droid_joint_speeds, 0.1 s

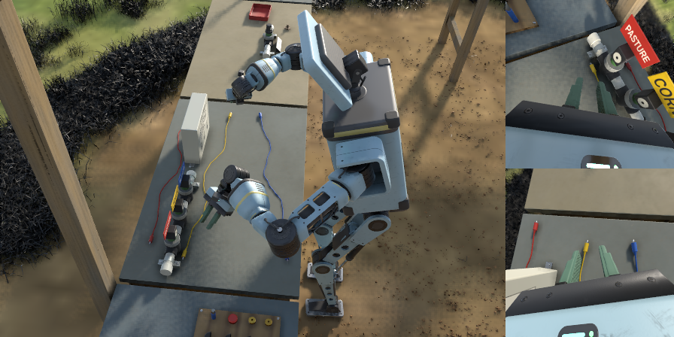R joints 89 51 -81 102 -135 105 118, 520 -395 133, 20 -56 -80, -95 -32 -1, 34. L joints 86 49 -79 111 -145 99 109, 538 327 142, 47 46 -75, 76 -64 9, 27. Torso joints 472. Base. Camera 287 1363 1540, 6 -69 -73, -99 -10 1

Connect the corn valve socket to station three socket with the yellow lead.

[-0.08, -0.28, 0.06, -0.67, 0.06, 0.10, 0.35, 0.69, 0.03, -0.24, -0.16, -0.41, -0.07, 0.00, 0.40, 0.76, -0.001, 0.000, 0.000, 0.00]
